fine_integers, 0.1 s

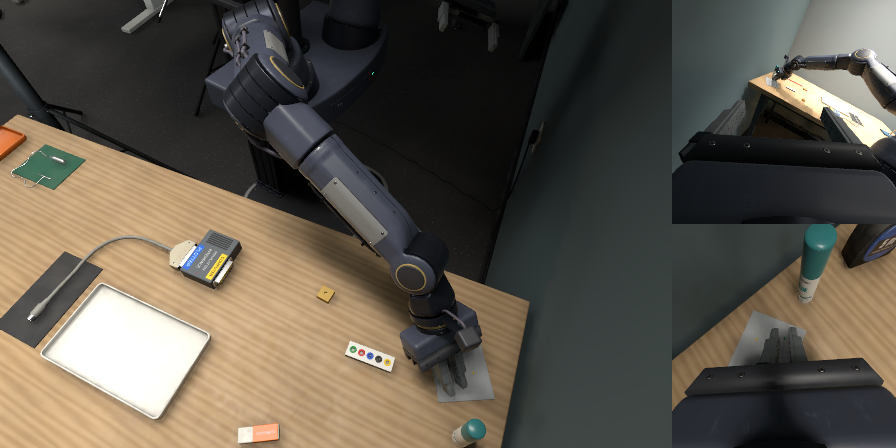R 700 -514 19, 55 -26 -79, -43 -90 0, 13. L 394 98 198, 43 -90 -7, -84 -42 33, 110. Camera 650 -744 695, -34 45 -82, 82 58 -2
69997,-51396,1857,27764,-6262,9441,1305,39373,9828,19802,16634,-7003,12523,11000

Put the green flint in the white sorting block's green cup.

70000,-51396,1834,27767,-6259,9438,5,39402,9809,19790,16624,-7004,12531,11000
